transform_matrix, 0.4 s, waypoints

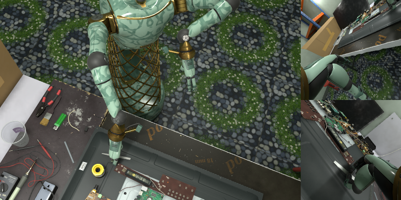R 547 -297 39, 0 0 -100, 80 -60 0, 0, tips 14 29 90, 16 45 91, 5 38 54. L 365 81 122, 0 0 -100, -100 0 0, 81, tips 13 10 103, 18 -89 104, 3 -89 105. Camera 880 -353 1244, -39 21 -90, 39 92 5
right matrix: 0.604 0.797 0.001 0.547 0.797 -0.604 -0.005 -0.297 -0.003 0.004 -1.000 0.039; gripper: 0.000; thumb: 0.014 0.029 0.090; index: 0.016 0.045 0.091; middle: 0.005 0.038 0.054
left matrix: 0.000 -1.000 -0.002 0.365 -1.000 0.000 0.002 0.081 -0.002 0.002 -1.000 0.122; gripper: 0.081; thumb: 0.013 0.010 0.103; index: 0.018 -0.089 0.104; middle: 0.003 -0.089 0.105

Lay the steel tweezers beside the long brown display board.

right matrix: 0.605 0.796 0.001 0.547 0.796 -0.605 -0.004 -0.297 -0.003 0.003 -1.000 0.039; gripper: 0.008; thumb: 0.014 0.022 0.090; index: 0.015 0.053 0.091; middle: 0.005 0.038 0.055
left matrix: 0.001 -1.000 -0.002 0.365 -1.000 -0.001 0.001 0.081 -0.001 0.002 -1.000 0.122
